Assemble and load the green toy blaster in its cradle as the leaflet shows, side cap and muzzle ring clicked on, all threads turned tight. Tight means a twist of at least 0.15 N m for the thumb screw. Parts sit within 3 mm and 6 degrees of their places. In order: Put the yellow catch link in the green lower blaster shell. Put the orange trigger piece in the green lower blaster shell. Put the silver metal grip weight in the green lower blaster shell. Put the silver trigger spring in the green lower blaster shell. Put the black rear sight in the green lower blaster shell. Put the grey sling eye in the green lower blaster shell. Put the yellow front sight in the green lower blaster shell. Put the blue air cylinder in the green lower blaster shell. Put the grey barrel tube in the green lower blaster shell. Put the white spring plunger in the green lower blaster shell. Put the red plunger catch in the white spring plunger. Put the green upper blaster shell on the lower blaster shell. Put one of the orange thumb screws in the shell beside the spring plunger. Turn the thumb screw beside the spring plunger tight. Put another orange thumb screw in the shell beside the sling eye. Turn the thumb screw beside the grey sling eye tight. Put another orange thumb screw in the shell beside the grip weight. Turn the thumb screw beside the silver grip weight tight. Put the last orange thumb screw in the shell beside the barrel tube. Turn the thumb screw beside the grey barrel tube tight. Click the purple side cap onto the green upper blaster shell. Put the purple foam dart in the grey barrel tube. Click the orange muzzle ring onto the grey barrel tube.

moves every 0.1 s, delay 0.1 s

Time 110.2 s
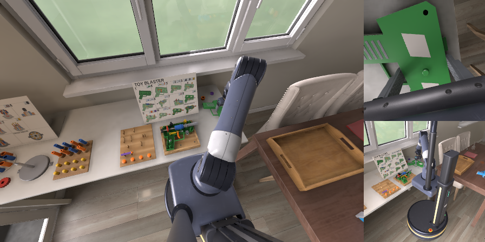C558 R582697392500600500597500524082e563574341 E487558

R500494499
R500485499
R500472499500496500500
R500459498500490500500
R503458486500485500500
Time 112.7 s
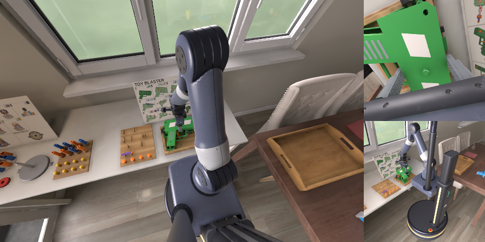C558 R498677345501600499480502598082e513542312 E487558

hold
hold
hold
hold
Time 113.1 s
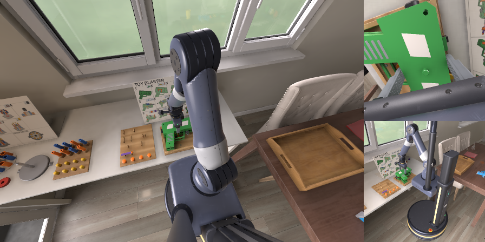C558 R495680345500600499476501597082e511544314 E487558

hold
R501500500
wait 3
R501501499
R501504499
R501507499
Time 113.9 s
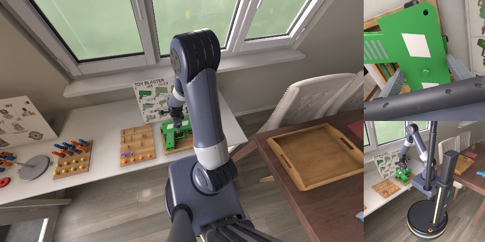C558 R495680345500600499477501597082e511544315 E487558

R501510500
R501512500
R500511499
R500506499
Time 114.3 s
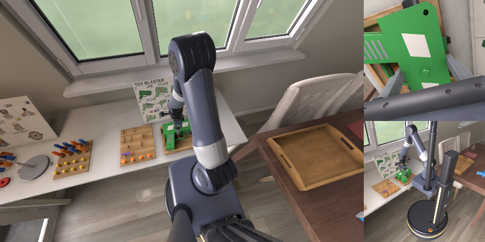C558 R495686345500600499477501597082e509548319 E487558

R501503499500500500500
hold
hold
R501501500500500501510
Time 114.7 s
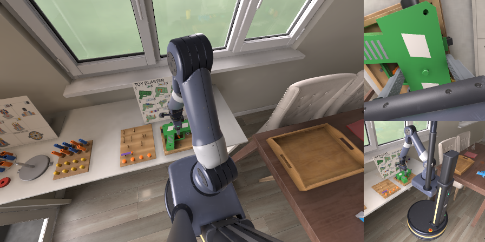C558 R495687345500600499477501597082e508548319 E487558

hold
hold
R500499499
hold
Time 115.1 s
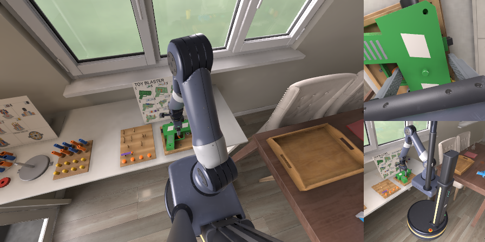C558 R496687345500600499477501597092e509548320 E487558

hold
hold
R501486500
R499473498500499500460
R492471490500495500460
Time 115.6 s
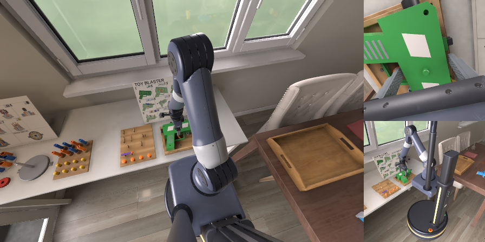C558 R495685345500600499477501597092e510547318 E487558

R482477479500490500460
R470486467501488500460
R462495458500489500465
R457499454500489501500
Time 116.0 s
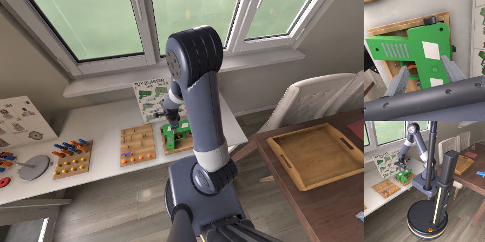C558 R488675337500600500465500594061e508540306 E487558

R457500453500489501500
R458500453500490501500
R458500454499490500500
R458499454499489500500
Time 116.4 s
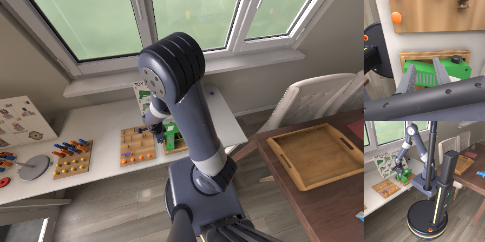C558 R469675317500600500450500587035e498539295 E487558

R460501456499489501500
R467512464499489501500
R476524474500490501500
R488528487500494501500
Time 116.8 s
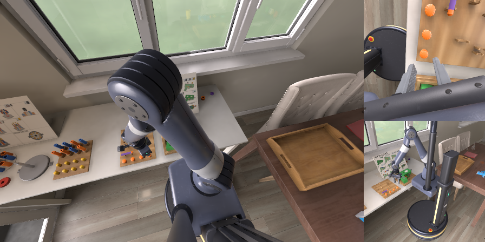C558 R453677299501600500437500577035e488542285 E487558

R497523496499497501500
R500514500
hold
hold
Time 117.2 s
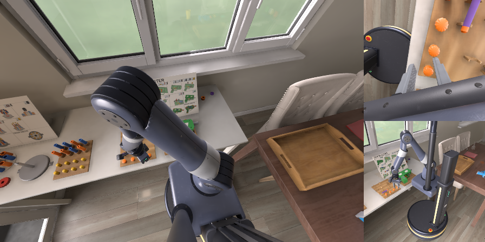C558 R450686295500600500432500573035e479548286 E487558

R501499500
R502500502
R509502508
R516505514
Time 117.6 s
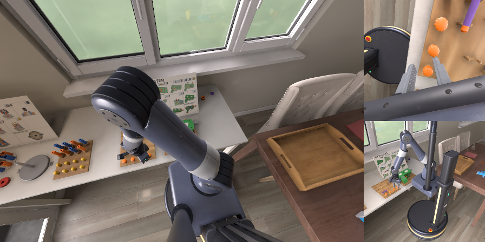C558 R450687296500600500432500573035e479548286 E487558

R514510512
R508514507
R503510503
R501503501
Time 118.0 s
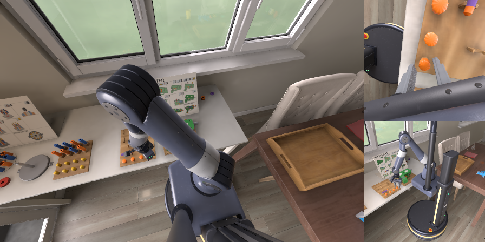C558 R455691300500600500432500573035e478551291 E487558

hold
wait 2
R501500500500500500476
hold
hold
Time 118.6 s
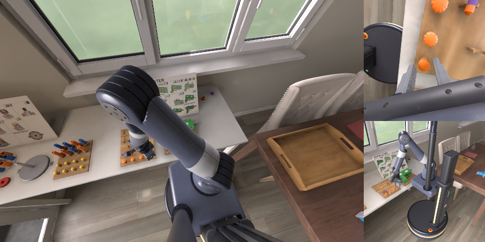C558 R455692300500600500432500573034e477551292 E487558

hold
hold
hold
R501498499
R501490499
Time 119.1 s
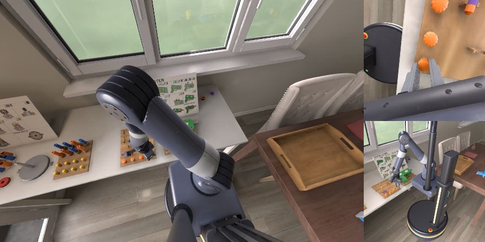C558 R455692300500600500432500573021e477552292 E487558

R501479500500499500500
R501464500500496500500
R503455503500491500500
R510459520500481500500
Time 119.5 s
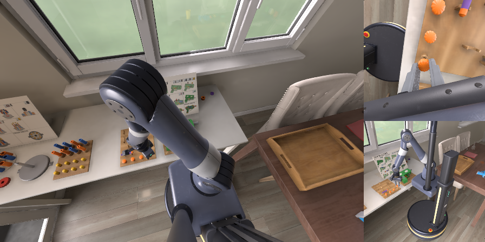C558 R455683300500600500430500571021e484545289 E487558

R517472540500473499500
R522486553500469499500
R524495559501467499500
R526500559501467500500
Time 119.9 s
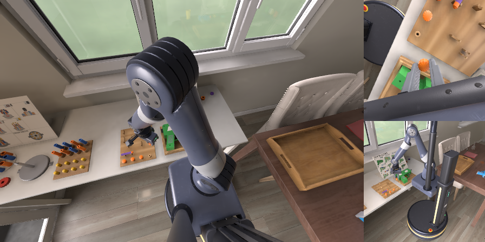C558 R462670318500600499407500536021e498539295 E487558

R526500560501466500500
R523501553501465500500
R519503545501465500500
R512510527501478499500
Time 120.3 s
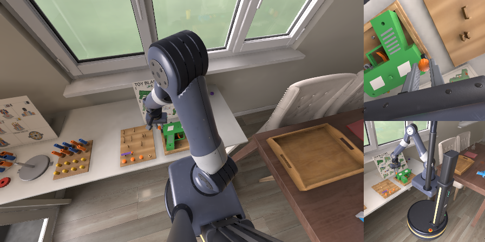C558 R471670339499600498400499491021e502541304 E487558

R506515513501490500500
R502511504501497500500
hold
hold
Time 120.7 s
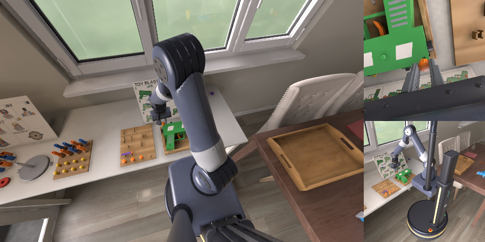C558 R474675347500600499404499470021e502545310 E487558

hold
R501505499
R501510498
R501511498501500500500
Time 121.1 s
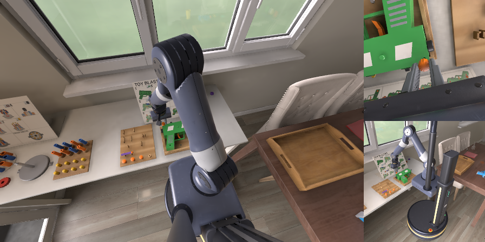C558 R474677347500600499404500471021e501545311 E487558

R500509499
R500507500
R501506500
hold
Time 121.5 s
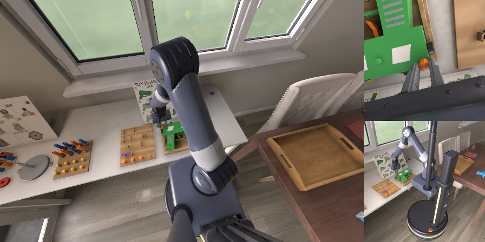C558 R473680347500600500404500471021e499548313 E487558

hold
hold
R501502499500525500500
R501502499499550501500
R501502499499559501500
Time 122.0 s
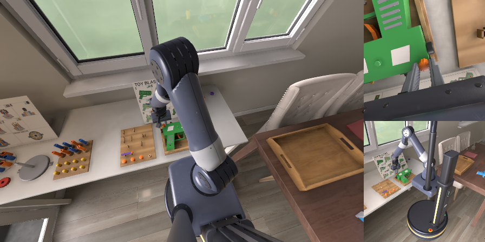C558 R473681347500600500401500485021e499548313 E487558

R501502499500561501500
R501501499500561501500
R500501499499560501500
R500501500499561501500
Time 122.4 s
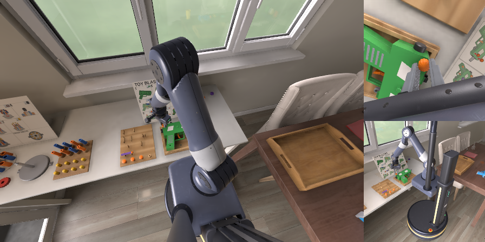C558 R474681347500600500425500567021e499548313 E487558

R500501500500561501500
R500501500500560501500
R500501500500561501500
R500501500500560501500
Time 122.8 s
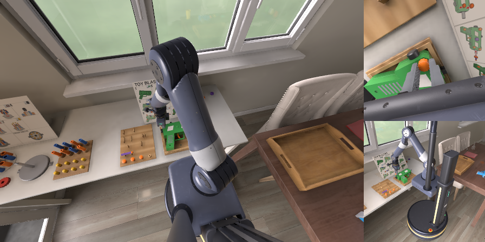C558 R474681347500600500507500600021e499548313 E487558

R500501500500559501500
R500501501500559501500
R501501501500560501500
R501501501500561501500
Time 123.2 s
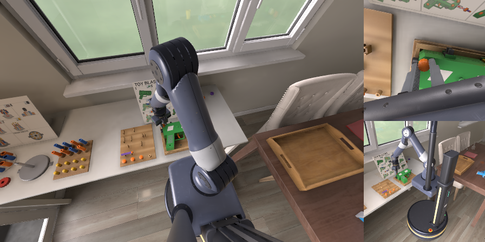C558 R474681346501600500582500558021e499548314 E487558

R501501500500561501500
R501501500500560501500
R501500500500559501500
R501500500500559501500
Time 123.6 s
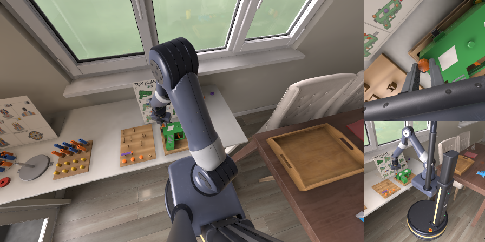C558 R474681347500600500595500470021e499548314 E487558

R501500500500559501500
R501500500500560501500
R501500499501556501510
R501500499501534500508
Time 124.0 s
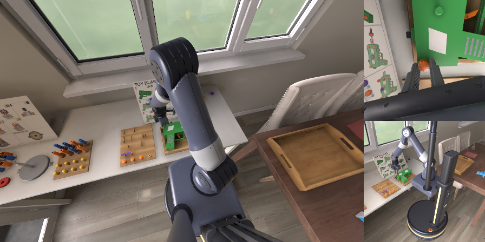C558 R474681347500600499536499407021e499548314 E487558

R501500500500512500500
hold
R501499500500496501500
R501499499500475500500
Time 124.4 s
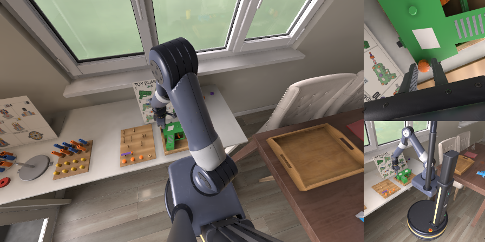C558 R474681347500600500506500400029e499548314 E487558

R501499499500453500500
R500499500501442500500
R501499500501440500500
R501500499500440499500
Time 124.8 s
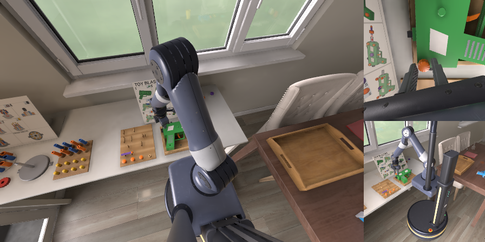C558 R474681347500600500560500420029e499548314 E487558

R501500499500441499500
R501500500500440500500
R501499500500440500500
R501499500500440500500
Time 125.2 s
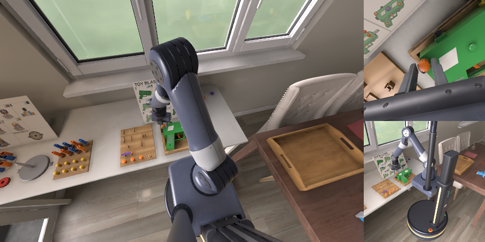C558 R474681347500600500600500497029e499548314 E487558

R500499499500441500500
R501500499501439499500
R501500500501440499500
R501499500500440500500
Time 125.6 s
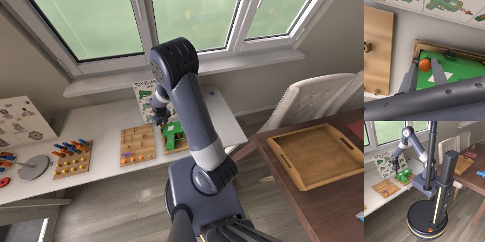C558 R474681347500600500564500577029e499548314 E487558

R501499500500441500500
R501499499500440499500
R501500499501441499500
R500500500501440500500
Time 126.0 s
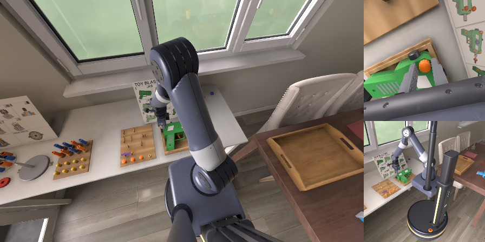C558 R474681347500600500480500598029e499548314 E487558

R501499500500439500500
R501499500500440500500
R501499500500441500500
R501500499501441499500
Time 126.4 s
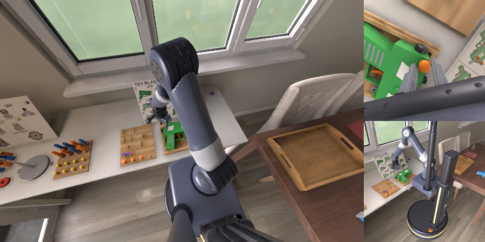C558 R474681347500600500410500544029e499548314 E487558

R501500499501445500483
R501499499500465500500
R501499500500487500500
hold
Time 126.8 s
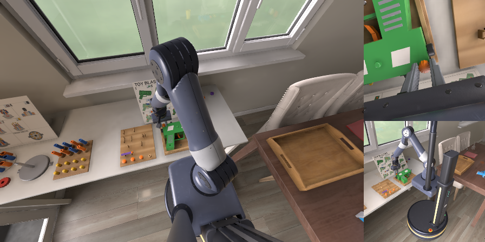C558 R474681346500600500404500471021e499548314 E487558

hold
hold
hold
hold
R500499500500525500500
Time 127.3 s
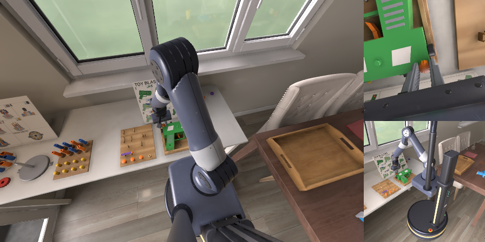C558 R474681347500600500404500471021e499548314 E487558

R500499500500550500500
R501499500500558501500
R501499500500558501500
R501499500500559501500
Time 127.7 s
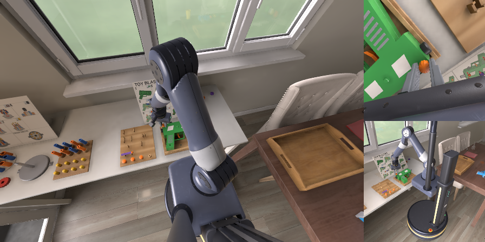C558 R474681347500600500404500529021e499548314 E487558

R501499500500560501500
R501499499500560501500
R501500499500560501500
R501500499500560501500
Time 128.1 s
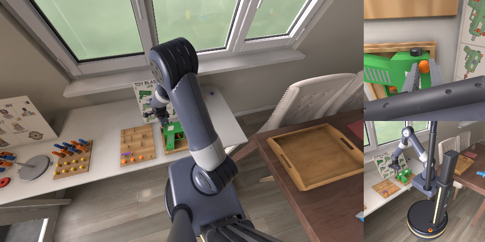C558 R474681347500600500463500593021e499548313 E487558

R501500500500561501500
R501499500500560501500
R501499500500560501500
R501499499500559501500
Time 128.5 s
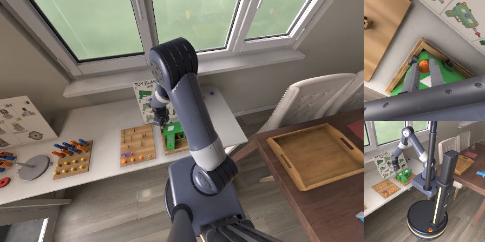C558 R474681347500600500550500587021e499548314 E487558

R500499499500559501500
R500499499500560501500
R501499499500560501500
R501499500500560501500
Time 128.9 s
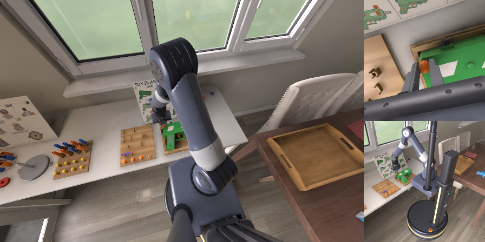C558 R474681347500600500599500515021e499548314 E487558

R501499500500559501500
R500499500500560501500
R500499500501560501500
R500499500501559501500
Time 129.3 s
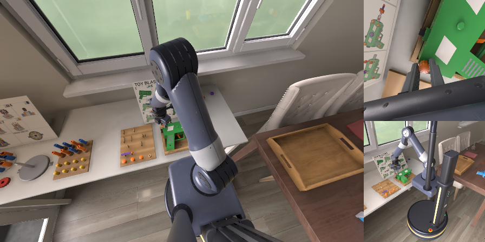C558 R474681347500600499573499431021e499549314 E487558

R500499500500555501510
R500499500501535501508
R501499499501513501500
hold
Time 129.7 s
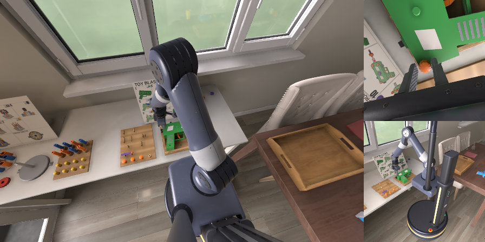C558 R474681347500600500508500400029e499549314 E487558

R501500499500496500500
R501500499500475499500
R501500500500452499500
R501499500500442500500
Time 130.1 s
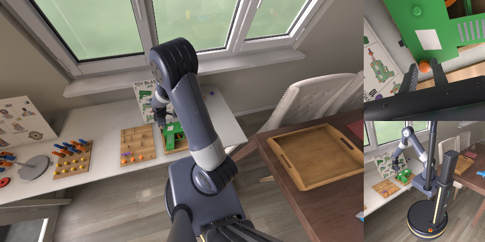C558 R474681346500600500521500402029e499548314 E487558

R501499500500441500500
R501499499500439500500
R501500499500440500500
R501500500500441500500
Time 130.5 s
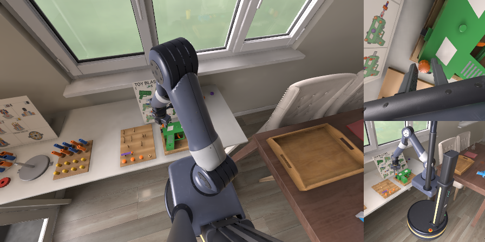C558 R474681347500600500589500455029e499548314 E487558

R501499500501440499500
R501499500501441499500
R501499499500441500500
R501500499500441500500
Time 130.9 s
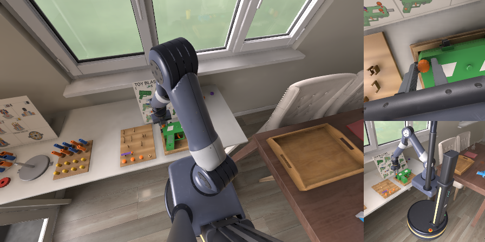C558 R474681347500600500591500542029e499548314 E487558

R501500500500441499500
R501499500500440499500
R501499500500440500500
R501499499501441500500
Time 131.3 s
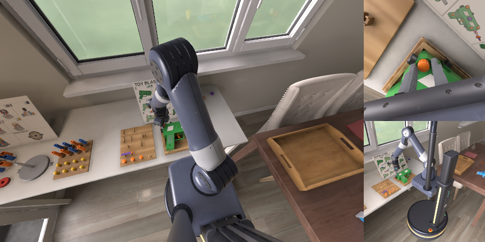C558 R474681347500600500512500599029e499548314 E487558

R501500499501441500500
R500500500500441500500
R501499500500441499500
R501499500501440499500
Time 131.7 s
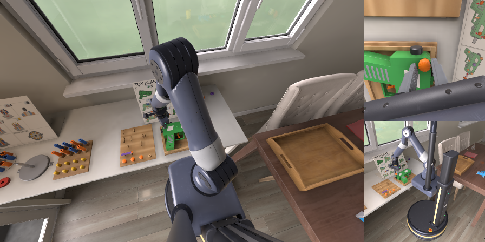C558 R474681347500600500439500579029e499548314 E487558

R501499499501440500500
R501500499500440500500
R501499500500444500483
R501499500500464500500
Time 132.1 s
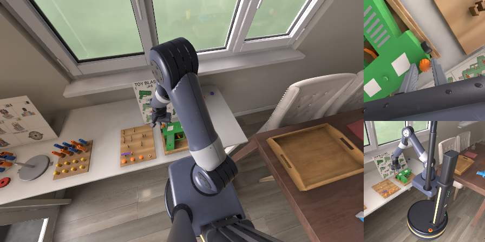C558 R474681347500600500400500502029e499548314 E487558

hold
R501500499500498500500
hold
hold
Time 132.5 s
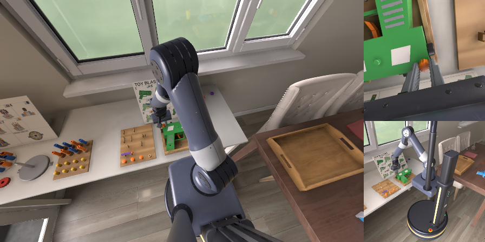C558 R474681347500600500404500471021e499548314 E487558

hold
hold
R501500499500525500500
R501500499500550500500
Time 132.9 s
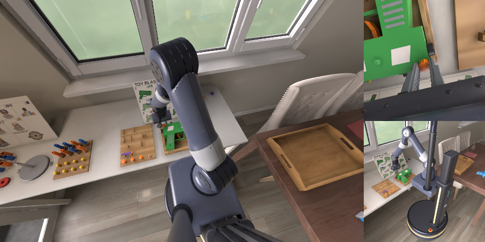C558 R474681347500600500404500471021e499548314 E487558

R501500499500559500500
R500500500500559501500
R500500500500560501500
R500500500500560501500
